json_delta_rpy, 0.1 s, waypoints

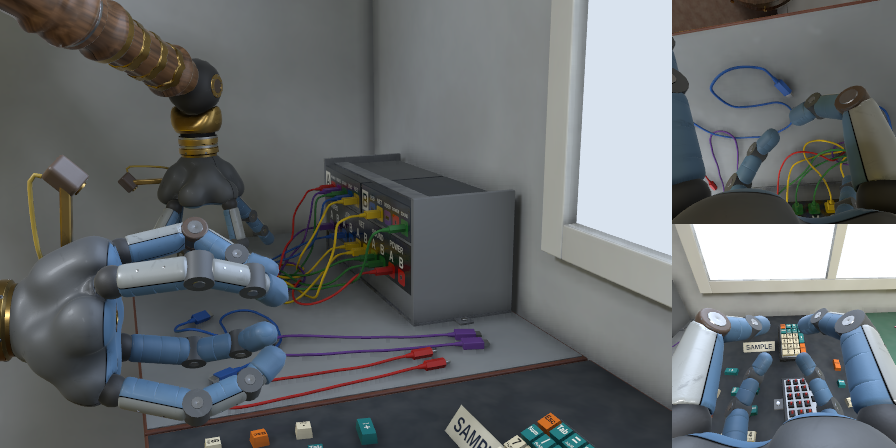R 637 -304 1010, 96 26 -8, 13 -70 -70, 55, tips 0 -37 179, 37 0 178, 0 37 179, -37 0 179. L 467 227 888, 0 0 -100, -84 55 0, 24, tips 0 22 163, 145 0 159, 0 -22 163, -146 0 158. Base. Camera 727 -830 1209, -5 97 -23, 100 5 -3

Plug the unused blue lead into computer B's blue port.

{"right": {"position": {"x": 0.5, "y": 0.4, "z": -0.1}, "index": {"index_x": 0.1, "index_y": 0.0, "index_z": 0.0}, "middle": {"middle_x": -0.8, "middle_y": 0.8, "middle_z": 0.1}, "ring": {"ring_x": 0.1, "ring_y": 0.0, "ring_z": 0.1}}, "left": {"position": {"x": -10.8, "y": -3.1, "z": -59.6}, "rotation": {"roll": 0.0, "pitch": 0.2, "yaw": 0.3}, "thumb": {"thumb_x": 0.0, "thumb_y": 0.8, "thumb_z": 0.4}, "index": {"index_x": 2.4, "index_y": 0.0, "index_z": -2.0}, "middle": {"middle_x": 0.1, "middle_y": -0.3, "middle_z": 0.2}, "ring": {"ring_x": -1.0, "ring_y": 0.0, "ring_z": -0.8}}, "base": {"forward": 0.2, "left": -0.2, "turn_left": 0.0}}
